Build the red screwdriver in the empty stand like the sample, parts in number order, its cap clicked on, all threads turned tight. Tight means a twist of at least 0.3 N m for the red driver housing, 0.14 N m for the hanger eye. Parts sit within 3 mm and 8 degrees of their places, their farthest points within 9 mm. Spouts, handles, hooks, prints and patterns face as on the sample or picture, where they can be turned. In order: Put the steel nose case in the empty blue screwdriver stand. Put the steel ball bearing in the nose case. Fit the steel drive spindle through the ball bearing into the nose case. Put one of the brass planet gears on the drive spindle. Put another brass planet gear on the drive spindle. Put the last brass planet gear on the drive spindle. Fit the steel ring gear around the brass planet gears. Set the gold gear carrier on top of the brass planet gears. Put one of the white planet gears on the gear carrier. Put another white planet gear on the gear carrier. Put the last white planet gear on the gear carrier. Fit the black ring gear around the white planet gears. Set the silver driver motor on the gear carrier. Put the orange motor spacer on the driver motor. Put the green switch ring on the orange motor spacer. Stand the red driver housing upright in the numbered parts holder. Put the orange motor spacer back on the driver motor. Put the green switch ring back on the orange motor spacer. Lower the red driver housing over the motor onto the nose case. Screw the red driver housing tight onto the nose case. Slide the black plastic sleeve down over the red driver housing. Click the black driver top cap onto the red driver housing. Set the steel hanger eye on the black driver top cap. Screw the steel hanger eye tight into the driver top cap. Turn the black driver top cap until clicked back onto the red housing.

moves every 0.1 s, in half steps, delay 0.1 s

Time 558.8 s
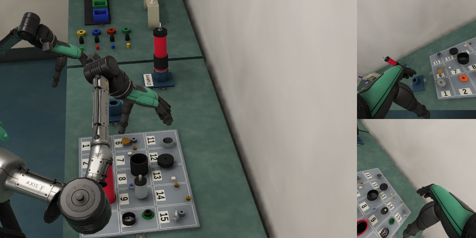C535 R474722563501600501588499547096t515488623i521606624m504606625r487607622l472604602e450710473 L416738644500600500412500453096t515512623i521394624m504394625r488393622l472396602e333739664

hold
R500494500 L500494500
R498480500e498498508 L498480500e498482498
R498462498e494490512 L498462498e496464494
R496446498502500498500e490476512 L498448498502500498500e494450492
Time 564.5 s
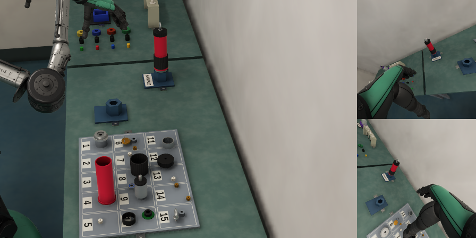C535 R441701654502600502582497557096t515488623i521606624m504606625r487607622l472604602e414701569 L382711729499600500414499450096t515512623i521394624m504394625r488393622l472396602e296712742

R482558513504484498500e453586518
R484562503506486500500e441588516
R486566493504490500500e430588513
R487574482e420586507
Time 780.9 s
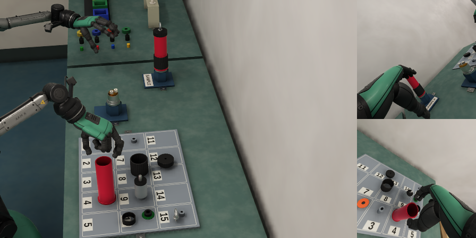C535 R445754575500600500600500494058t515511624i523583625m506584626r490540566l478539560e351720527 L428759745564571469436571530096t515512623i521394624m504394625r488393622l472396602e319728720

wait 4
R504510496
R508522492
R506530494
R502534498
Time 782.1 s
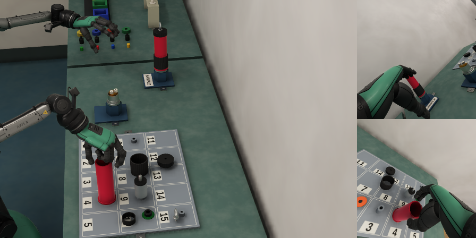C535 R446763574500600500600500494057t515511624i523583625m506583626r490540566l478539560e350722528 L428759745564571469436571530096t515512623i521394624m504394625r488393622l472396602e319728720

hold
hold
Rt500505500i500495500m500494499
hold
Rt500505500i500495500m500495500
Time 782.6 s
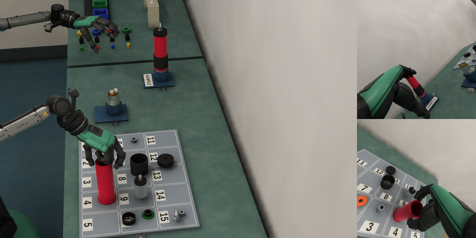C535 R446763574500600500600500494052t515513624i523580625m506579625r490540566l478539560e350722528 L428759745564571469436571530096t515512623i521394624m504394625r488393622l472396602e319728720

Rt500504500i500495500m500495500
Rt500504500i500495500
Rt500499500i500495500m500498500
Ri500495500m500501500
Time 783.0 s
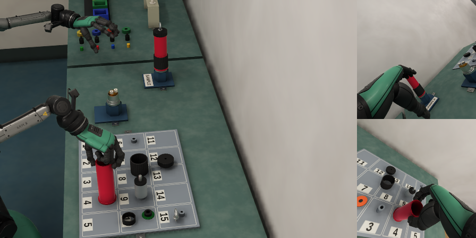C535 R446763574500600500600500494043t515516625i523574625m506575625r490540566l478539560e350722528 L428759745564571469436571530096t515512623i521394624m504394625r488393622l472396602e319728720

Ri500495500
Rt500505500i500499500m500498500
Rt501514498i500497499m500494499r500500498l501500498
Rt501522496i499494498m500491497r500500497
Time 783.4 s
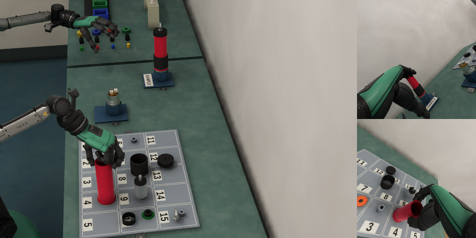C535 R446763574500600500600500494042t515516625i524572626m506574625r490540566l478539560e350722529 L428759745564570469436571530096t515512623i521394624m504394625r488393622l472396602e319728720

Rt501521496i499491498m500491497r500500497l501500497
Rt501520496i499489498m500489497r500500497
Rr500500497l501500497
Rt501514498i499493499m500492498r500500497
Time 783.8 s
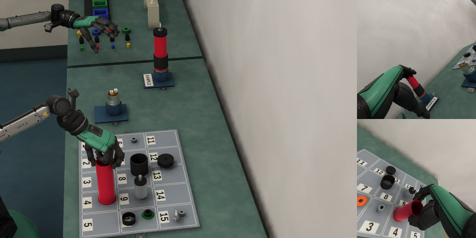C535 R446763574500600500600500494039t515518624i524571625m506574625r490540562l479539556e350722529 L428759745564571469436571530096t515512623i521394624m504394625r488393622l472396602e319728720

Rr500500497l500500498
Rr500500497l500500498
R500490500l500500498
R500472500
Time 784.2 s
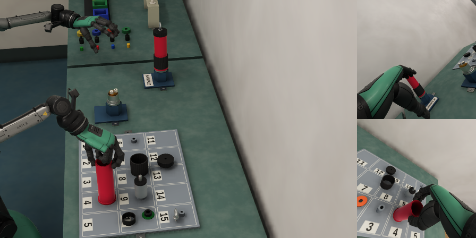C535 R446763574500600500600500494040t515518624i524571625m506574625r491540559l479539553e350722528 L428759745564571469436571530096t515512623i521394624m504394625r488393622l472396602e319728720

R502456500t502515497r499501498l500501499
R500448502
R511442516e536488493
R530442541500498500500t501516497i499492498m500492498r500502499l500501499e570486497
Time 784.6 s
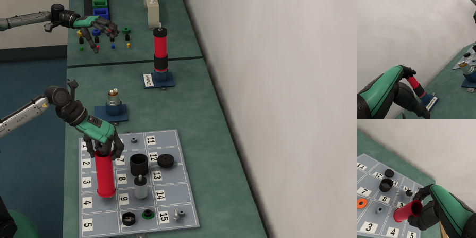C535 R446755574500600500600500494040t516518624i524572625m506574625r490541557l479540552e351721528 L428759745564570469436571530096t515512623i521394624m504394625r488393622l472396602e319728720

R552454566500494500500t501518497i499491498m500491498e600484508
R569476581500492500500t501520496i498490498m500490497l500501499
R585490577500490500500t501521496
R598496560500490500500r500501500
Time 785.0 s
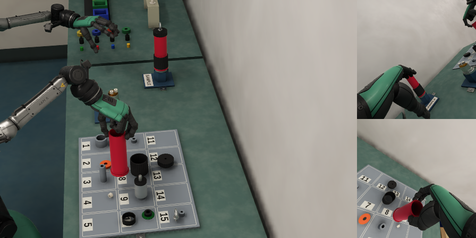C535 R457747588500600500600500498039t516518624i524571625m506573625r490542556l478541551e369718529 L428759745564571469436571530096t515512623i521394624m504394625r488393622l472396602e319728720

R607496538500490500500
R615496514502490498500
R614506496502490498500
R605524482502490498500
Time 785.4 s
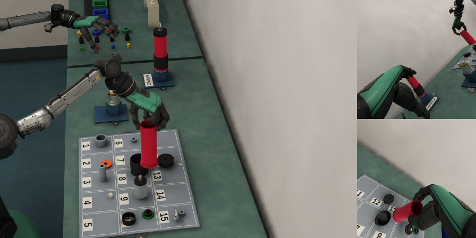C535 R479746594499600499600501505039t516518624i523571625m506573625r490543556l478541551e388715539 L428759745564571469436571530096t515512623i521394624m504394625r488393622l472396602e319728720

R581548481
R548570488502496498500
R520572495
R504556500
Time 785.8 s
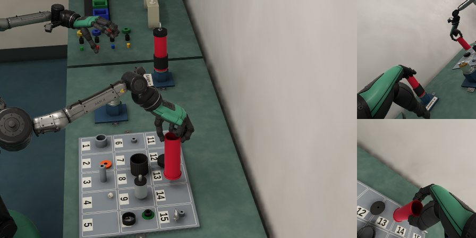C535 R494756591499600500600501510039t516518624i523571625m506573625r490543556l478541551e395716547 L428759745564571469436571530096t515512623i521394624m504394625r488393622l472396602e319728720

R500536500
R498524500t501514497i499493498m500492498
R498512500
R500504500
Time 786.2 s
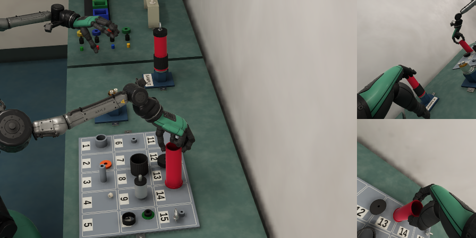C535 R494763591500600500600500510040t516518624i523571625m506573625r490543556l478541551e394718549 L428759745564571469436571530096t515512623i521394624m504394625r488393622l472396602e319728720

R500502500
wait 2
Rt501516497
Rt501519497i499492499m500492498
Rt501521496i499491498m500491497
Ri499490498m500490497
hold
Rt501521496
